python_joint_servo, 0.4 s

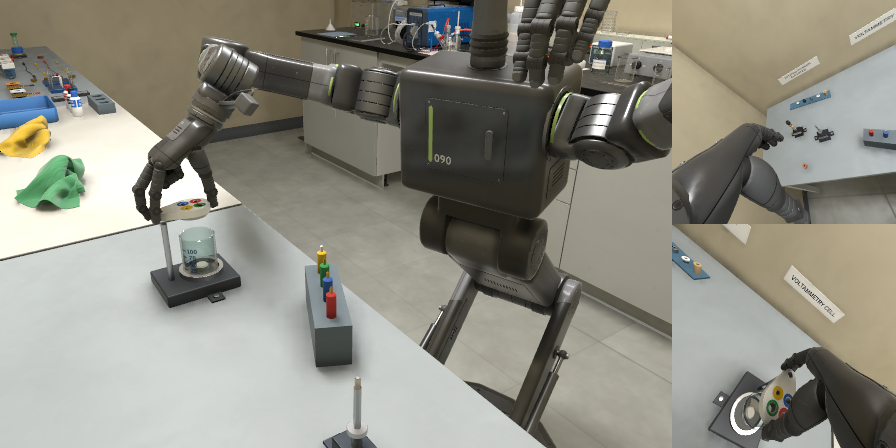R joints 117 59 -98 114 -112 84 -106, 507 -279 146, 0 0 -100, 95 -32 0, 84, tips 14 -2 125, 23 94 127, 6 100 125, -10 43 56, -22 41 51. L joints 141 49 -80 97 98 -106 49, 417 237 408, 0 0 -100, -100 0 0, 96, tips 15 12 123, 21 -106 124, 4 -106 125, -13 -107 122, -28 -104 102. Torso joints 224. Base. Camera 1008 434 504, -71 -57 -42, -62 78 -1
right.servo_j([2.044, 1.037, -1.711, 1.998, -1.948, 1.466, -1.845])
right.gripper.move(0.084)
right.move_thumb(0.014, -0.002, 0.125)
right.move_index(0.023, 0.094, 0.127)
right.move_middle(0.006, 0.100, 0.125)
right.move_ring(-0.010, 0.043, 0.056)
right.move_little(-0.022, 0.041, 0.051)
left.servo_j([2.467, 0.863, -1.390, 1.696, 1.705, -1.846, 0.861])
left.gripper.move(0.096)
left.move_thumb(0.015, 0.012, 0.123)
left.move_index(0.021, -0.106, 0.124)
left.move_middle(0.004, -0.106, 0.125)
left.move_ring(-0.013, -0.107, 0.122)
left.move_little(-0.028, -0.104, 0.102)
torso.move(0.224)
base.move(0.000, 0.000, 0.000)

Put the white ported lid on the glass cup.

right.servo_j([2.038, 1.026, -1.719, 2.012, -1.975, 1.458, -1.870])
right.gripper.move(0.069)
right.move_thumb(0.013, 0.014, 0.126)
right.move_index(0.022, 0.091, 0.127)
right.move_middle(0.007, 0.085, 0.125)
right.move_ring(-0.010, 0.042, 0.056)
right.move_little(-0.021, 0.041, 0.052)
